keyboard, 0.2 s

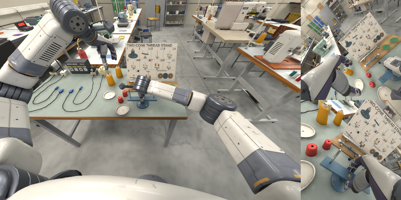R -54 492 465, -1 100 -1, 0 1 100, 29, tips 15 22 124, 24 66 126, 6 66 125, -10 43 56, -22 42 51. L -200 246 479, 0 100 2, -14 2 -99, 80, tips 15 1 124, 23 -91 125, 6 -95 125, -10 -40 67, -21 -39 60. Camera 558, 0 74 67, 100 0 0

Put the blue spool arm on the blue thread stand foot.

R> d3 r17 z10 thumb 0 -6 0 index 0 8 0 middle 0 7 0 L> d21 f30 w26 i1 q1 x21 thumb 0 -9 0 index 1 11 0 middle 0 9 0
